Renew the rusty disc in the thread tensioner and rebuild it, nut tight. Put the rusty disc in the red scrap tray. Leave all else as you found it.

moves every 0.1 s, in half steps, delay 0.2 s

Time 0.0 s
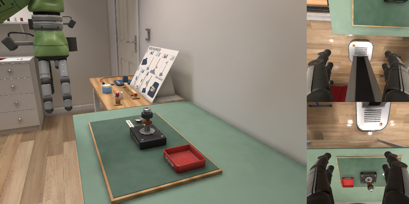C518 R443533374500600500462500592126t518426647i518574647m482574647r482426647e374493349 L414522435500600500538500408126t518574647i518426647m482426647r482574647e342485445

hold
B503496499
B512486498
R502500499 L502500499 B522474496
B530466494
B531463493
B527468494
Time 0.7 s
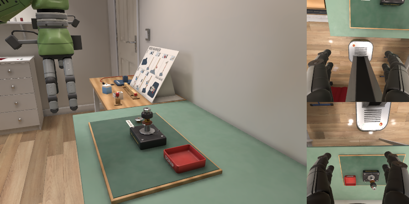C518 R449533370501600500463500593126t518426647i518574647m482574647r482426647e379493346 L420521431501600500538499407126t518574647i518426647m482426647r482574647e349486442

B518479497
hold
hold
hold
hold
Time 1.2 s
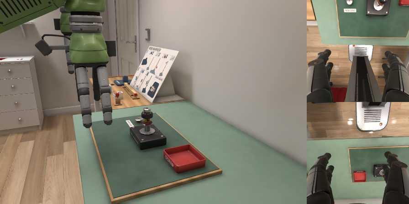C518 R466534360499600501464499593126t518426647i518574647m482574647r482426647e394493337 L439522421499600500536501407126t518574647i518426647m482426647r482574647e365485434

hold
hold
hold
hold
hold
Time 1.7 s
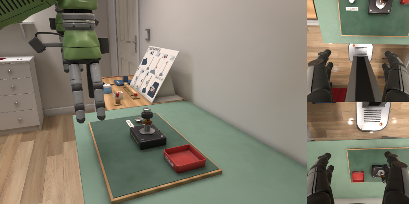C518 R464534361500600500464500593126t518426647i518574647m482574647r482426647e394493338 L436522422500600500536500407126t518574647i518426647m482426647r482574647e365485434

hold
R510498503t500501500i500499500m500499500r500501500 L508502501500510500500t500499500i500501500m500501500r500499500
R533500500t500507500i500494500m500494500r500506500 L533506497500520500500t500493500i500507500m500507500r500493500e534506494
R560500496t500512500i500488500m500488500r500512500 L559510492500526500500t500488500i500512500m500512500r500488500e555510490
R580500496t500511500i500489500m500489500r500511500e535498513 L580514489500526500500t500489500i500511500m500511500r500489500e574512488
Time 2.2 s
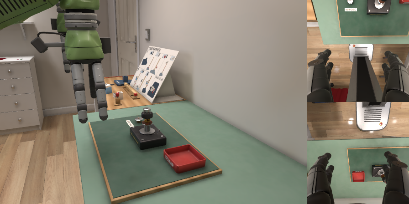C518 R465533361500600500464500593126t518427647i518573647m482573647r482427647e395493338 L437522422500600500532500405126t518573647i518427647m482427647r482573647e366485434

R593498496t500508499i500490499m500490499r500510499e581498523 L593514489500524500500t500492500i500511500m500511500r500489500e547504492
R597496498t500506500i500489500m500489500r500511500e593500522 L597514488499524498500t500494500i500511500m500511500r500489500
R597494498t500505500i500489500m500489500r500511500 L599516487499526498500t500495500i500511500m500511500r500489500
R597496498t500506500i500488500m500488500r500512500e550494509 L599516487500526497500t500495500i500511500m500511500r500489500e593508486
R597496498t500507500i500489500m500489500r500511500 L597516488500526497500t500493500i500511500m500511500r500489500e589498487
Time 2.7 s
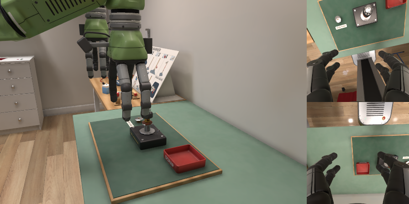C518 R488533361499600500464499593096t518443647i518554647m482554647r482446647e414493343 L460526419499600500509500400095t518557647i518446647m482446647r482554647e385485431

R597496498499498498500t500508500i500488500m500488500r500512500e553484507 L596514487499526496500t500492500i500511500m500511500r500489500e584488488
R593494496t500508500i500488500m500488500r500512500 L593512489499524496500t500491500i500511500m500511500r500489500
R582498498t500509500i500488500m500488500r500512500 L581514490499524496500t500491500i500512500m500512500r500488500
R563496499t500509500i500488500m500488500r500512500 L562510492498526497500t500491500i500512500m500512500r500488500
R540498499t500509500i500489500m500489500r500511500 L542506495499524498500t500491500i500512500m500512500r500488500
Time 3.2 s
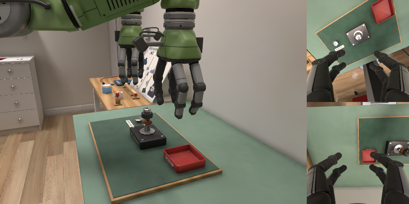C518 R513533360499600500463500593066t518454647i518536647m482536647r482464647e437487347 L485531416499600500486500401067t518546647i518462647m482462647r482538647e408483428

R518496501t500512500i500494500m500494500r500506500 L519502498500514497500t500489500i500513500m500513500r500487500
Rt500512500i500496500m500496500r500504500 Lt500488500i500512500m500512500r500488500
R496498501500500497500t500505500 Lt500487500i500506500m500506500r500494500
R496498501t500506498i500487496m500487496r500513496 Lt500487500i500505500m500505500r500495500
Rt500503500i500499500m500499500r500501500 Lt500497499i500506498m500506498r500494498
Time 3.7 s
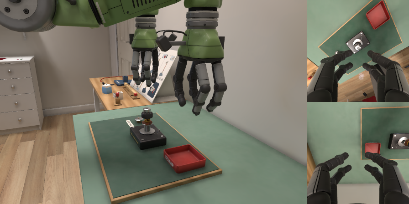C518 R521532360500600500463500593037t518471647i518525647m482525647r482475647e446485348 L493532415500600500473500404032t518528647i518481647m482481647r482519647e417481426

Rt500504499i500496499m500496499r500504499 Lt500489495i500519492m500519492r500481492
R498502501t500502501i500506502m500506502r500494502 L498502501t500497500i500501500m500501500r500499500
R496512501i500504501m500504501r500496501 L497510502t500491498i500508497m500508497r500492497
R496528501e506546501 L496528501t500503502i500491503m500491503r500509503e501526502
R496542501e508564501 L496542501t500501501e501544502
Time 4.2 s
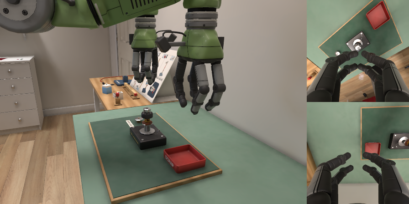C518 R521533360500600500463500593029t518476646i518521646m482521646r482479646e446485348 L493533415500600500473500404008t518516645i518491644m482491644r482509644e417481426

R498550501e506560501 L498552501i500492503m500492503r500508503e503552500
R498546501e503546500 L500546503e503548500
R498538501e503542500 L498538501e503544500
R497520500e504528502 L497520500e503530500
L496506501e504514499
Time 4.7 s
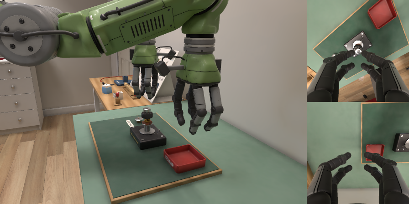C518 R521545360500600500463500593031t518476647i518523647m482523647r482477647e446498348 L493544416500600500473500404015t518516646i518484647m482484647r482516647e417491426

Le501502502
hold
R497500502
hold
L500504500t500499500i500503499m500504499r500496499
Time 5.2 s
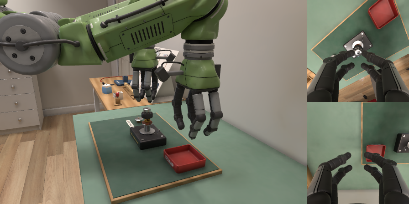C518 R521546360500600500463500593031t518476647i518523647m482523647r482477647e446502348 L493546416500600500473500404015t518516646i518484647m482484647r482516647e417495426

L500516500t500495498i500508497m500509497r500491497
L500526500t500499500i500501500m500501500r500499500
L500532500t500501501i500498501m500497501r500503501
L500532500
L500528500
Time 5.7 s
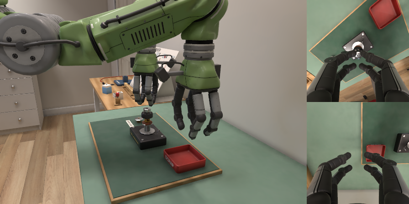C518 R521547360500600500463500593031t518476647i518523647m482523647r482477647e446502348 L494550415500600500473500404009t518513646i518488646m482488646r482512646e418497426

L498518501
L498508501i500499500
L496502501
hold
Lt500495500i500505500m500505500r500495500
